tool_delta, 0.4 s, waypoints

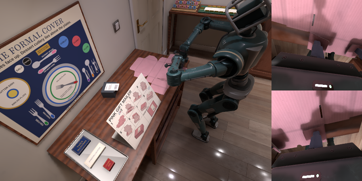R 318 955 1059, 0 100 1, 48 -1 88, 0. L 236 941 908, 0 100 0, 47 0 88, 0. Base. Camera 978, -9 76 65, 99 11 0

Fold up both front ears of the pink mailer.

R515543451500500500500 L517456460500500500501
